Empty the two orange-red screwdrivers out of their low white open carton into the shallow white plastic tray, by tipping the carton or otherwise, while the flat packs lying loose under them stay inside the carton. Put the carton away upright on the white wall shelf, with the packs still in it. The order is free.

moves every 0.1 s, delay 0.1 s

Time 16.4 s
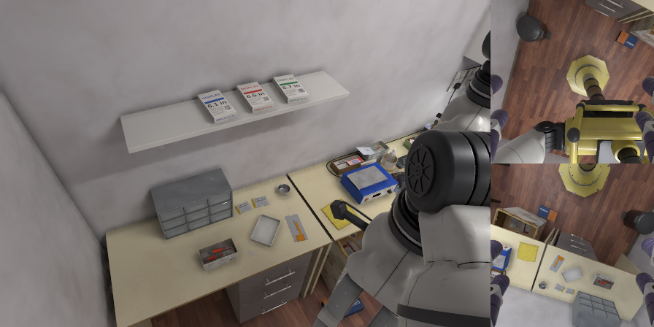C546 R618644371500600500429500429202t529383735i529616735m471616735r471384735e720617383 L558644300500600500571500571202t529617735i529383734m471383734r471617734e554617197

hold
L499502501
L497506504501500500500e491504501
L494513509502501501500e479509503
L491519513502501502500e469514506
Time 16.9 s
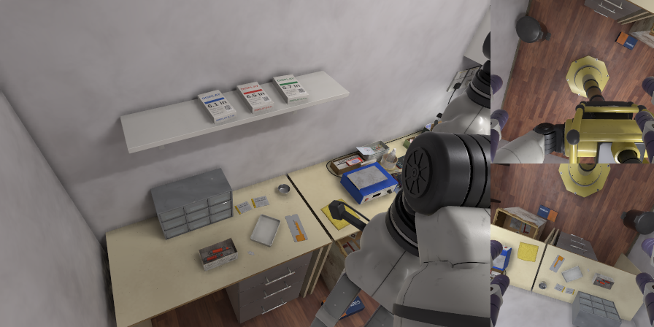C546 R618644371500600500429500429202t529383735i529616735m471616735r471384735e720617383 L557646301499600501571500571202t529617735i529383734m471383734r471617734e553618197

L487526518503502502500e469515506
L484534523504503502500e476513502
L483539526505503502500e480512500
L482540527505502502500e481511499
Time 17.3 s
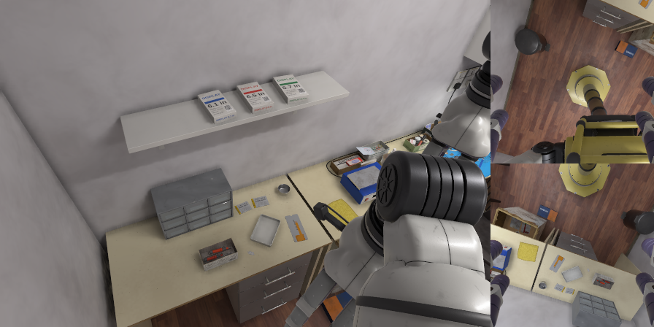C546 R618644371500600500429500429202t529383735i529616735m471616735r471384735e720617383 L551659310495600505573500568202t529617735i529383734m471383734r471617734e541624200

L480542528506502503500e481511499
L480542529507503503500e479514500
L481541527507503503500e470521504
L482539526506503503500e471521505
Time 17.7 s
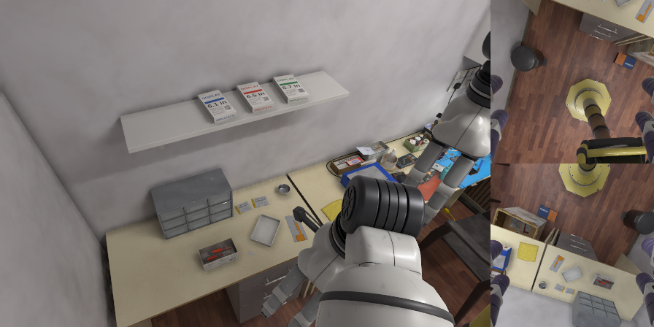C546 R618644371500600500429500429202t529383735i529616735m471616735r471384735e720617383 L543677323491599512576499565202t529617735i529383734m471383735r471617734e533628201

L482538526506503503500e478516503
L482540527507503503500e482514502
L481542528507503503500e483514502
L480543529507503503500e483514504
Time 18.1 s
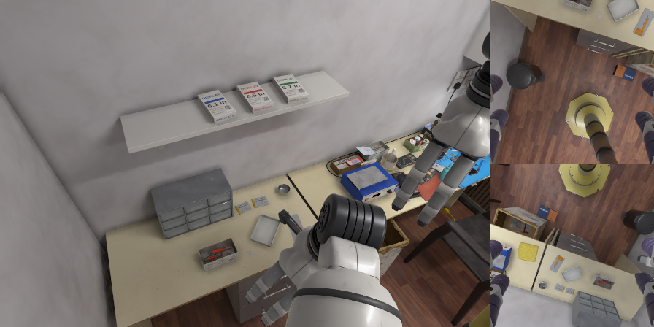C546 R618644371500600500429500429202t529383735i529616735m471616735r471384735e720617383 L535694335487597519578498562202t529617735i529383735m471383735r471617734e523636205

L481540528507502503500e484514504
L482539526507502503500e485513504
L482540526507503503500e485514505
L481541527507503503500e485514506
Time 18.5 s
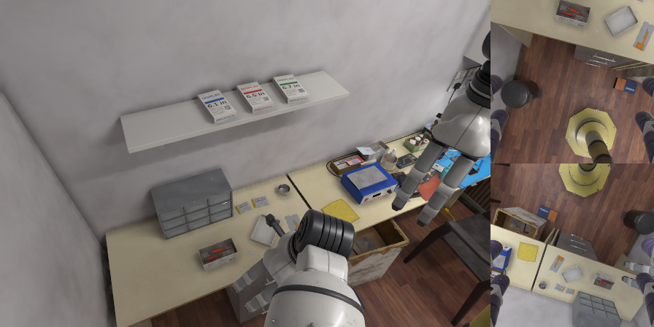C546 R618644371500600500429500429202t529383735i529616735m471616735r471384735e720617383 L527712347484595527581497559202t529617735i529383735m471383735r471617734e517641209

L479543528507503504500e485515508
L480543528507503504500e486516509
L481541528507503503500e487516510
L480542527507503503500e487516511
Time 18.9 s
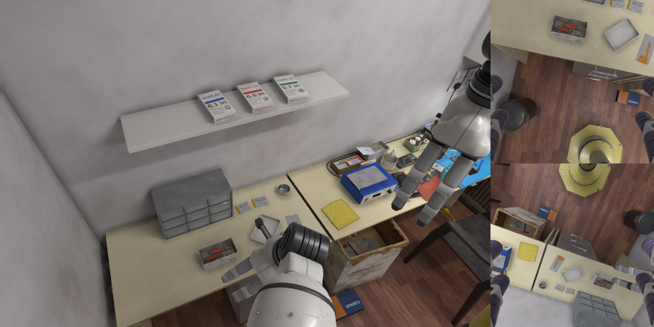C546 R618644371500600500429500429202t529383735i529616735m471616735r471384735e720617383 L518730360481592534583497555202t529617735i529383735m471383735r471617735e511647215

L480541527507503504500
L481540525506502504500
L482540526506502504500
L481540527507503504500e490516514
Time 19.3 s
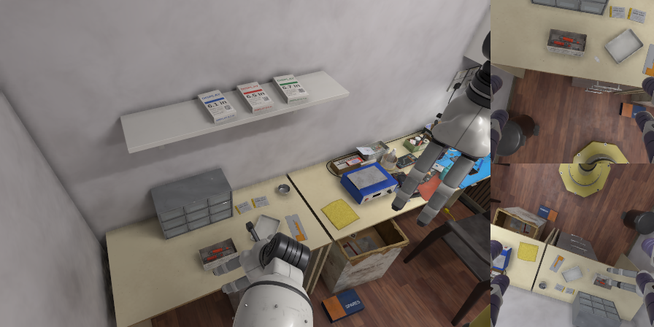C546 R618644371500600500429500429202t529383735i529616735m471616735r471384735e720617383 L510747372478589541585497552202t529617735i529383735m471383735r471617735e506654222

L480543528507503504500e490517516
L480542528507503504500e490518517
L480541527507503504500e490519517
L481540526507503504500e491520518
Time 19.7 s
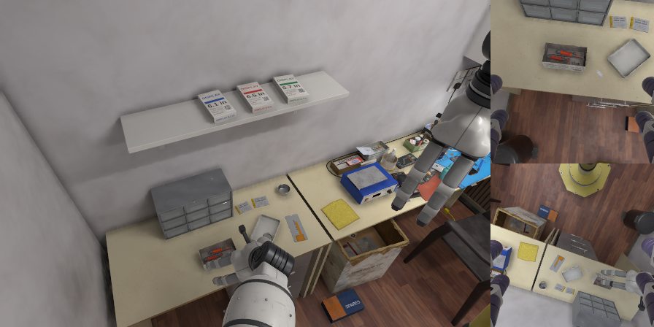C546 R618644371500600500429500429202t529383735i529616735m471616735r471384735e720617383 L502765385476584549588497548202t529617735i529383735m471383735r471617735e502662231

L481540526507502504500e491521519
L479541527507502504500e491524520
L479543528507503504500e491527521
L480544527506503504500e491530522
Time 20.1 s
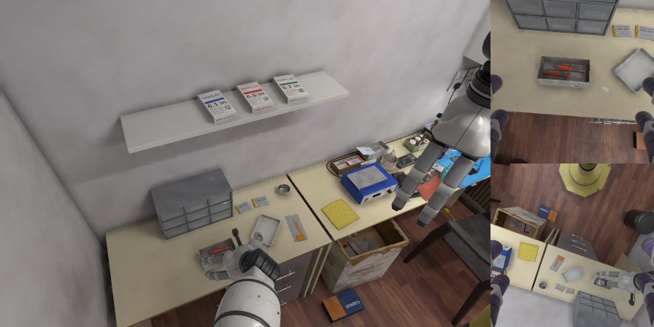C546 R618644371500600500429500429202t529383735i529616735m471616735r471384735e720617383 L494783397474579556590498544202t529617735i529383735m471383735r471617735e498671241

L480542527506503504500e490533521
L480540527507502504500e490535519
L482536523506502504500e486542512
L485529518505502503500e483546504
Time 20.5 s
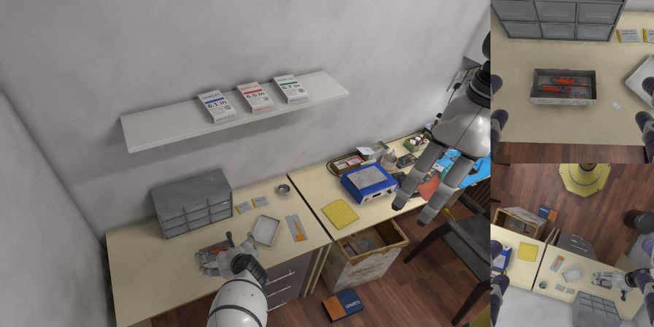C546 R618644371500600500429500429202t529383735i529616735m471616735r471384735e720617383 L486801410473574562591499541202t529617735i529383735m471383735r471617735e495685252

L489520512505501502500
L492513508504500502500
L495506505
hold
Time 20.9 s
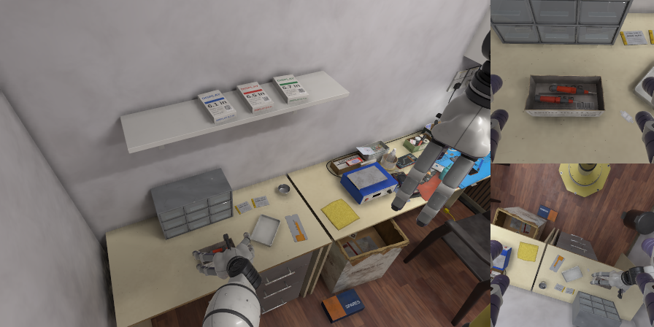C546 R618644371500600500429500429202t529383735i529616735m471616735r471384735e720617383 L482809415472570566592500539202t529617735i529383735m471383735r471617735e491698254

hold
hold
L500501500t500499500i500501500m500501500r500499500
L499503501t500495500i500505500m500505500r500495500
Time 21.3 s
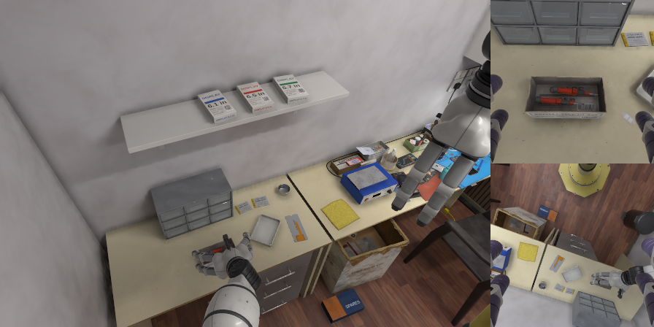C546 R618644371500600500429500429202t529383735i529616735m471616735r471384735e720617383 L481809415472570566592500539202t529617735i529383735m471383735r471617735e490699254

L498507502501500501500
L496512504503500501500t500496500i500505500m500505500r500495500
L494518505504500501500t500497500i500504500m500504500r500496500
L492524506504500502500t500500501i500501500m500501500r500499500
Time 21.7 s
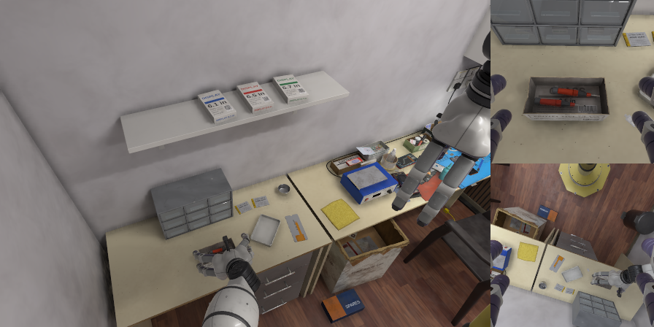C546 R618644371500600500429500429202t529383735i529616735m471616735r471384735e720617383 L480813417471568567592500539196t529611735i529389735m471389735r471611735e489703255

L492526507505500502500t500494502i500511503m500511503r500489503e494531502
L493525507505500502500t500498500i500500499m500500499r500500499e495530502
L494523506504500502500t500493502i500511503m500511503r500489503e495531500
L495520506t500503499i500496499m500496499r500504499
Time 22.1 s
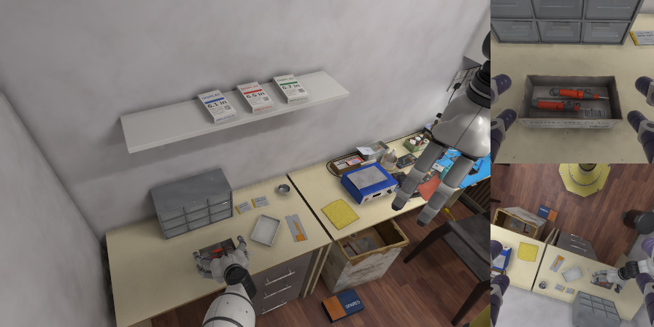C546 R618644371500600500429500429202t529383735i529616735m471616735r471384735e720617383 L477823420470564571592500539186t529607736i529395736m471395736r471605736e487714256

L495516506502500501500t500502499i500496499m500496499r500504499
L497511505
L499510502
L499505502
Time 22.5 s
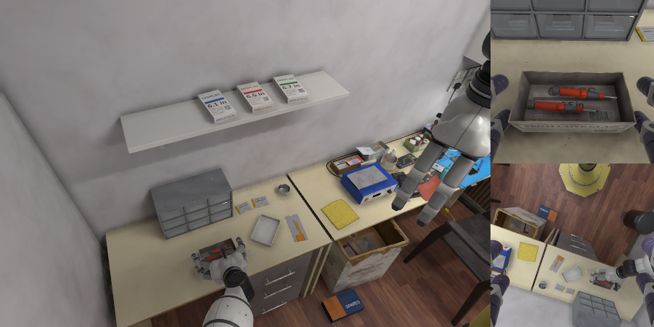C546 R618644371500600500429500429202t529383735i529616735m471616735r471384735e720617383 L475830422469562572592500539191t529609735i529392735m471392735r471608735e487723258

L500503501
hold
hold
hold
Lt500492500i500505500m500505500r500495500
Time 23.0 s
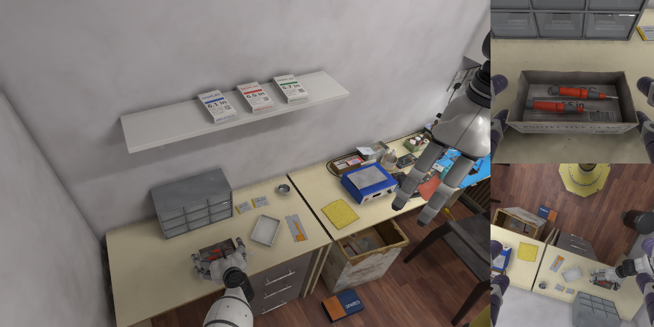C546 R618644371500600500429500429202t529383735i529616735m471616735r471384735e720617383 L475831422469562572592500539192t529609735i529391735m471391735r471609735e487725258

Lt500486500i500511500m500511500r500489500
Li500511500m500511500r500489500
Li500511500m500511500r500489500
Lt500497500i500509500m500510500r500490500
Lt500497500i500504500m500504500r500496500
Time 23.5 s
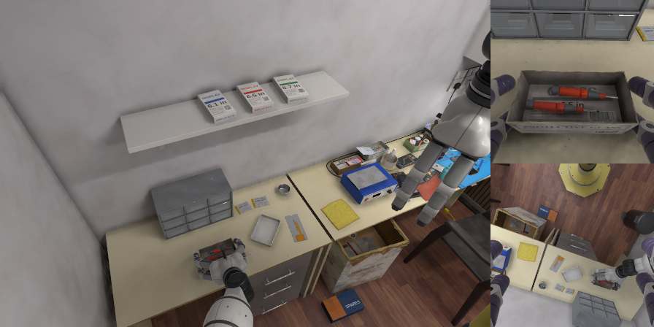C546 R618644371500600500429500429202t529383735i529616735m471616735r471384735e720617383 L475831422469562572592500539166t529595735i529404735m471403735r471597735e487725258

Lt500495500i500499500m500499500r500501500
Lt500496502i500515502m500514502r500485502
Lt500485503i500533502m500532502r500467502
Lt500475502i500547500m500547500r500453500
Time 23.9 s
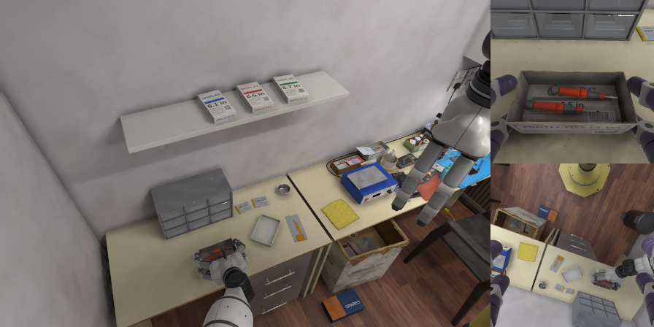C546 R618644371500600500429500429202t529383735i529616735m471616735r471384735e720617383 L475831422469562572592500539161t529593735i529407735m471407735r471594735e487725258

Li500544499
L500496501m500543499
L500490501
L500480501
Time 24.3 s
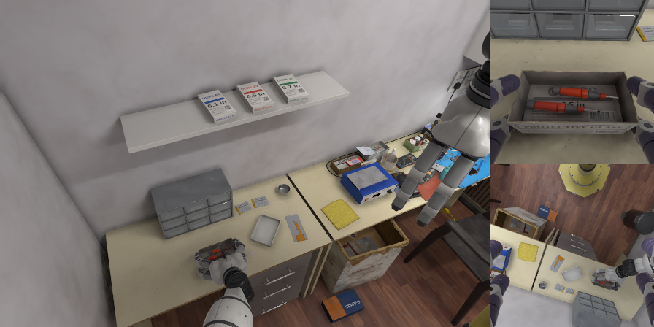C546 R618644371500600500429500429202t529383735i529616735m471616735r471384735e720617383 L475830422469562572592500539157t529593736i529410735m471410735r471593735e487725257

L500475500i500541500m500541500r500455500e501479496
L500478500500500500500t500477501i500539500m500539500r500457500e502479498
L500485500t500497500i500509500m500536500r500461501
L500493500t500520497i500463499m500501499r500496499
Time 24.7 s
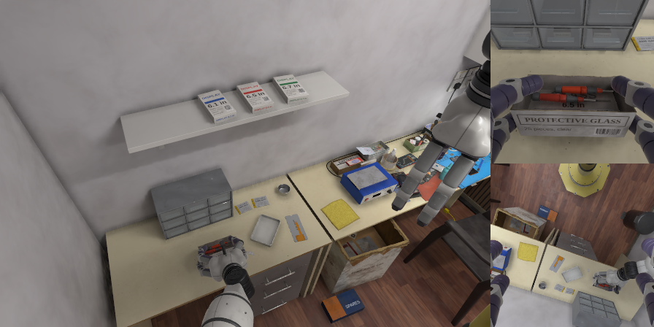C546 R618644371500600500429500429202t529383735i529616735m471616735r471384735e720617383 L475821423469561573592500539097t529570737i529447735m471410735r471593735e487718256

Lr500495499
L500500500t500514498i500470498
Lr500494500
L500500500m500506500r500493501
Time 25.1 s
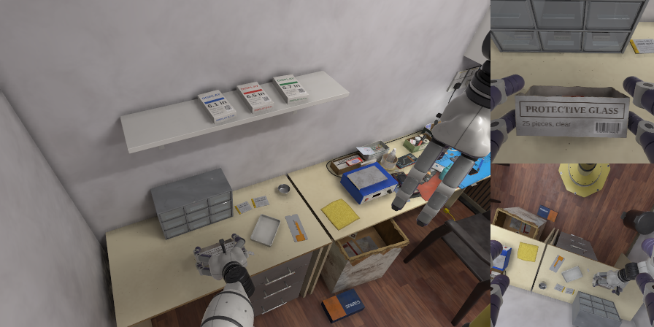C546 R618644371500600500429500429202t529383735i529616735m471616735r471384735e720617383 L475819423469562572592500539150t529589734i529413735m471407734r471593733e487716257

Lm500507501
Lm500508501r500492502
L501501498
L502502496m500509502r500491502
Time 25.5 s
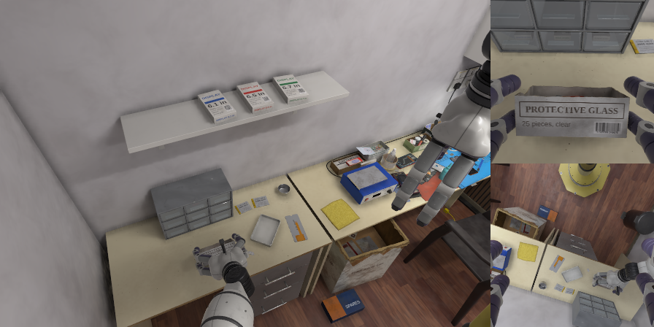C546 R618644371500600500429500429202t529383735i529616735m471616735r471384735e720617383 L475819423469562572592500539153t529589735i529411734m471407733r471592734e487716256

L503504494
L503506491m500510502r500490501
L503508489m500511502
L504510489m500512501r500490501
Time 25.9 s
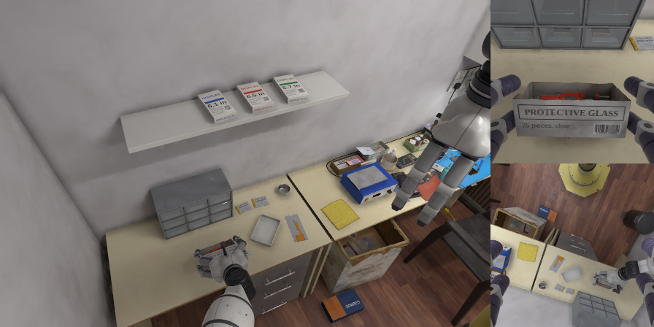C546 R618644371500600500429500429202t529383735i529616735m471616735r471384735e720617383 L476821420469562572592500539153t529589735i529411734m471407734r471592734e486717254

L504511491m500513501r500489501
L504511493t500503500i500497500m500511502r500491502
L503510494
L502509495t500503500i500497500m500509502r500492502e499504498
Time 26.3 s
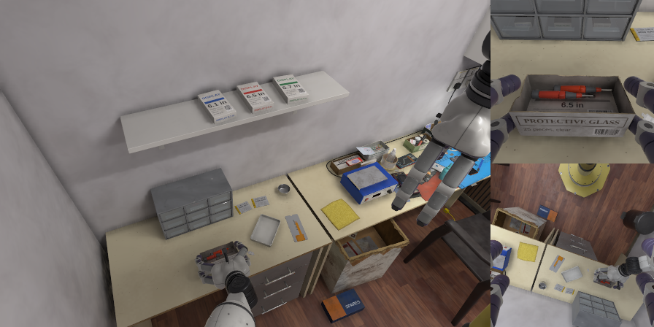C546 R618644371500600500429500429202t529383735i529616735m471616735r471384735e720617383 L478826416469562572592500539153t529590735i529411734m471408734r471592734e484721251

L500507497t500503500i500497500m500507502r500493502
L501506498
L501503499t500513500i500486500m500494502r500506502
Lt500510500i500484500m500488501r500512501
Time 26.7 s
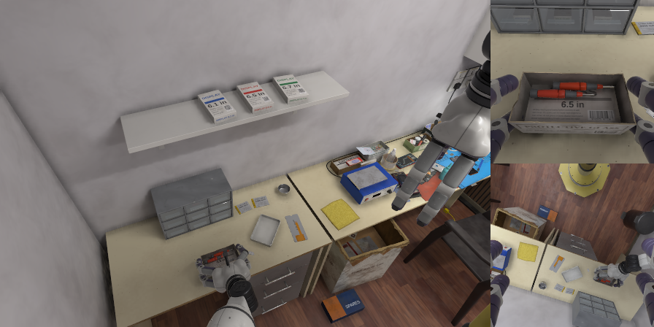C546 R618644371500600500429500429202t529383735i529616735m471616735r471384735e720617383 L478829414469561573592500539161t529594735i529407735m471408735r471593735e484724250

Lt500510500m500485501r500514501
Lt500507500m500489499r500510499
Lm500495498r500505498
Lt500502500
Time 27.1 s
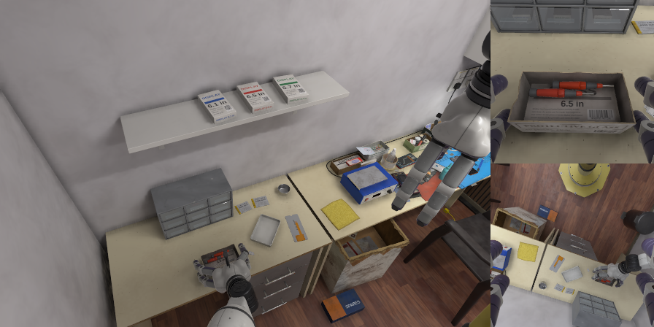C546 R618644371500600500429500429202t529383735i529616735m471616735r471384735e720617383 L478829414469562572592500539190t530607735i529391734m471393736r471607736e484724250

hold
hold
hold
L500501500
L499502501
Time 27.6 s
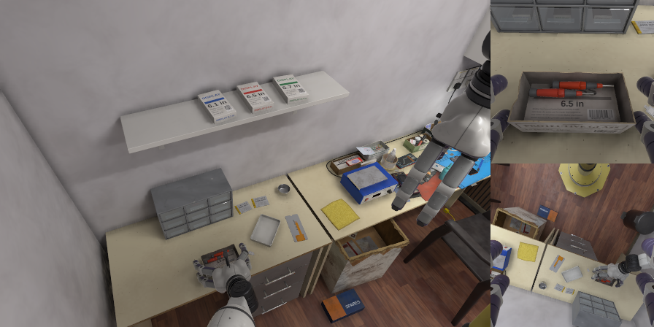C546 R618644371500600500429500429202t529383735i529616735m471616735r471384735e720617383 L478829414469562572592500539192t530609735i529391734m471391735r471609734e484724250

L499503501500501500500
L500503501
L500503501
L500502501
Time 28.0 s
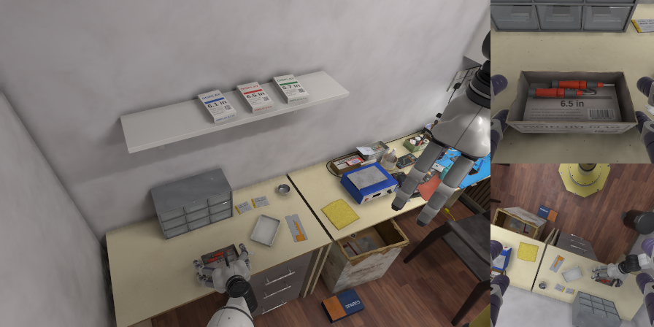C546 R618644371500600500429500429202t529383735i529616735m471616735r471384735e720617383 L478831415470562573592500538192t530609735i529391734m471391734r471609734e484724250

L499502501
hold
hold
Lt500493500i500506500m500506500r500493500
Lt500487500i500512500m500512500r500487500
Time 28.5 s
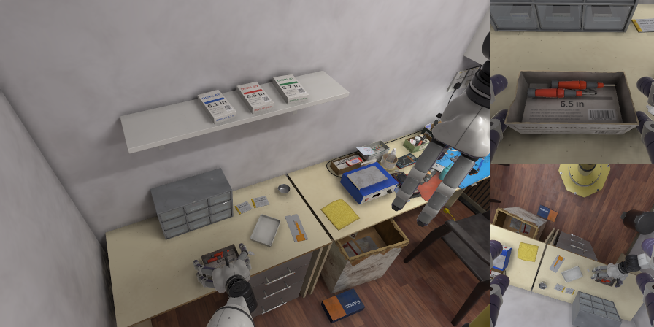C546 R618644371500600500429500429202t529383735i529616735m471616735r471384735e720617383 L478831415470562573592500538192t530609735i529391734m471391734r471609734e484725251

Li500512500m500513500r500487500
Lt500493500i500512500m500513501r500487501
Lt500497500i500505500m500506501r500494501
Lt500497499i500505500m500506500r500494500
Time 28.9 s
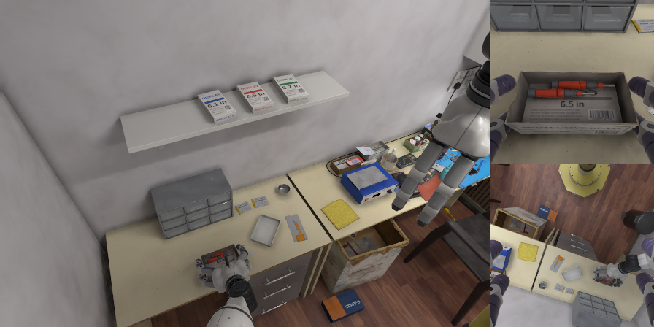C546 R618644371500600500429500429202t529383735i529616735m471616735r471384735e720617383 L478831415470562573592500538166t529596735i529404735m471403734r471597734e484725251

Lt500495499i500500501m500505500r500494500
Lt500504500
Lt500498501i500509501m500508501r500491501
Lt500486502i500528501m500525502r500475502
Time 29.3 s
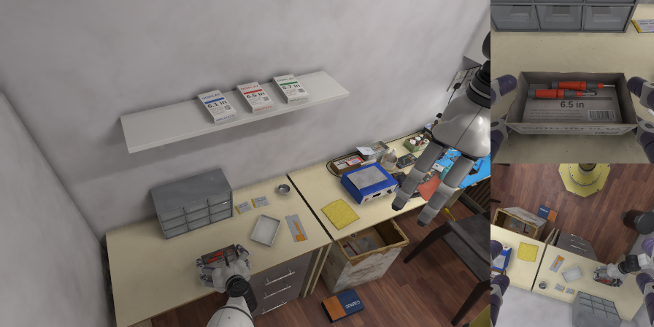C546 R618644371500600500429500429202t529383735i529616735m471616735r471384735e720617383 L478831415470562573592500538164t529595734i529405735m471406734r471593734e484725251

Lt500472502i500543500m500542501r500458501
Lt500471501i500546499m500545500r500453500
L501501500t500472501i500544499m500542500r500454500
L501497500t500474501i500542500m500540501r500457501
L500491500t500476501i500539500m500538501r500460501
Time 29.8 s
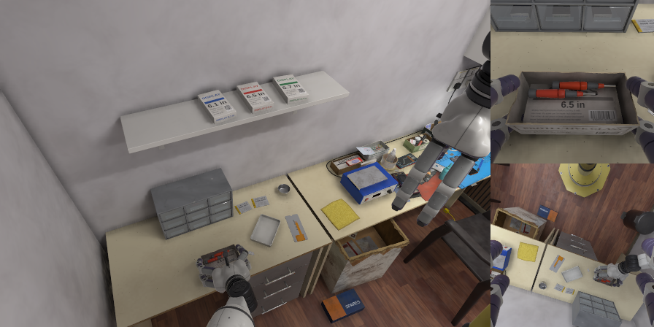C546 R618644371500600500429500429202t529383735i529616735m471616735r471384735e720617383 L478831415470562573592500538157t529592735i529409735m471409734r471592734e484725251

L500480500t500479502i500535501m500534502r500464502e501483498
L500475500t500481502i500532501m500531502r500467502e502478499
L500476501t500483501i500529501m500528502r500470502
L500485500t500484501i500528501m500526502r500471502
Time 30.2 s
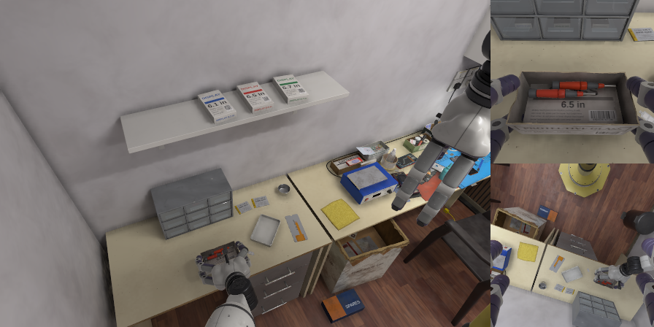C546 R618644371500600500429500429202t529383735i529616735m471616735r471384735e720617383 L478823415470561573592500538158t529593735i529409735m471409735r471593734e484720250

L500492500
Li500527502r500472502
hold
hold
L501498502501499499500i500528501r500470502
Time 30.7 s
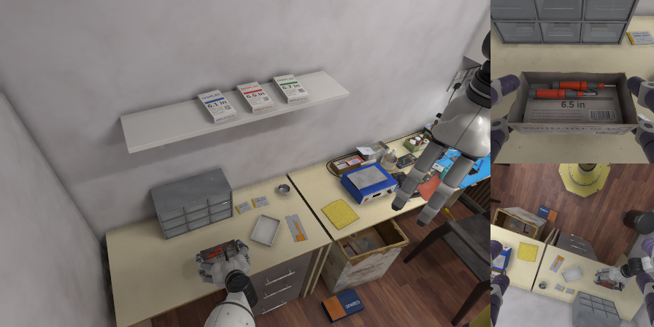C546 R618644371500600500429500429202t529383735i529616735m471616735r471384735e720617383 L478820415470562573592500538158t529593735i529409735m471409735r471593734e485716249

L503497503502497498500
L505495505503494496500t500483502i500529501m500528502r500469502
L507493507504491494500
L509491510505488492500e503507511
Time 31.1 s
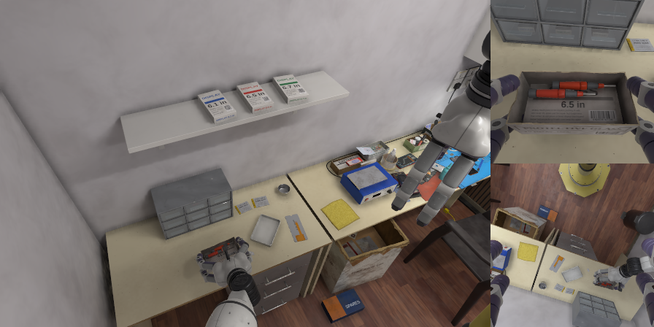C546 R618644371500600500429500429202t529383735i529616735m471616735r471384735e720617383 L480818416468561572589494544158t529593735i529409735m471409735r471593734e484718250

L510490512506485491500e504510514
L511490513506483491500t500482501i500531501m500529501r500468501e505514517
L511492512506483492500e506514518
L510492511507484493500e507513519
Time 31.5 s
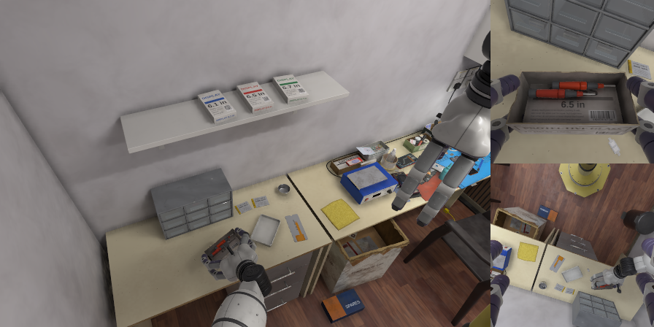C546 R618644371500600500429500429202t529383735i529616735m471616735r471384735e720617383 L484814421460560569575478563158t529593735i529409735m471409735r471593734e486723255

L509494510507485494500
L509493511507484495500
L510494511507483495500
L511494512506483494500
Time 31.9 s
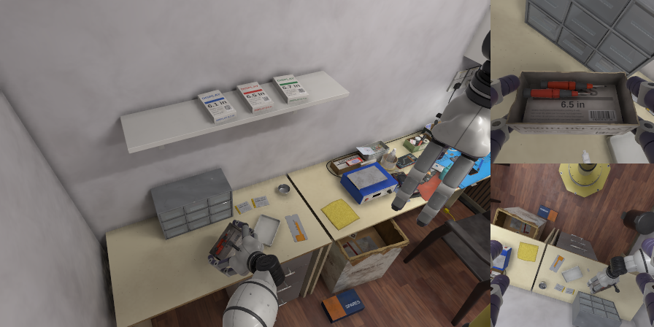C546 R618644371500600500429500429202t529383735i529616735m471616735r471384735e720618383 L487811426450559564554463576158t529593735i529409735m471409735r471593734e489728264

L510494512505483493500
L509494512503483494500
L509495512502484494500t500483501i500530501m500528502r500469502e521500533
L510496513500484493500
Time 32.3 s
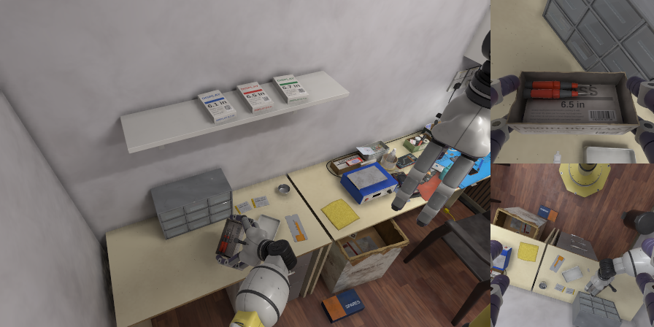C546 R618644371500600500429500429202t529383735i529616735m471616735r471384735e720618383 L491809430442561553528453584158t529593735i529409735m471409735r471592734e496733276

L510495513498483491500
L511496513498483490500
L510496514499484490500
L510497513500486490500
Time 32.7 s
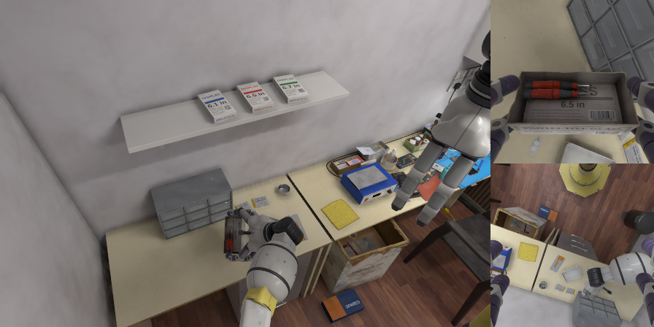C546 R618644371500600500429500429202t529383735i529616735m471616735r471384735e720617383 L495808435440571537498453588158t529593735i529409735m471409735r471592734e507733291

L509496512502488490500
L509496512505488489500
L509496513506488487500
L509497513506488486500
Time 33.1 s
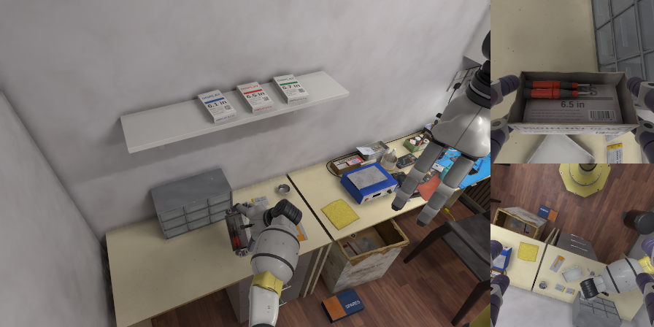C546 R618644371500600500429500429202t529383735i529616735m471616735r471384735e720617383 L499807440448581528471453583158t529593735i529409735m471409735r471592734e517734301

L509497513507488487500
L508497512507489488500
L508497512507489488500
L508499512507488489500
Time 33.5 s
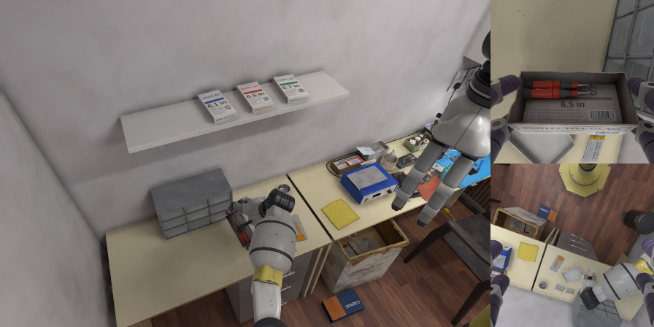C546 R618644371500600500429500429202t529383735i529616735m471616735r471384735e720617383 L504806445461588526446455571158t529593735i529409735m471409735r471592734e522736306

L510501512508487489500
L511503513509486490500
L510504513509485492500
L510505512509486493500
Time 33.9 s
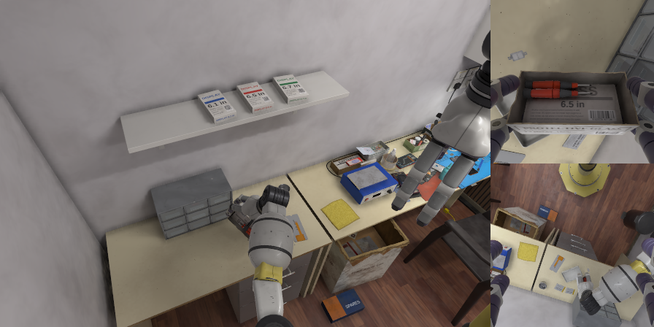C546 R618644371500600500429500429202t529383735i529616735m471616735r471384735e720617383 L509807451471591529425460552158t529593735i529409735m471409735r471592734e526739309

L510506512509486493500
L510506512509486492500
L511506513509485492500
L511506512509485492500
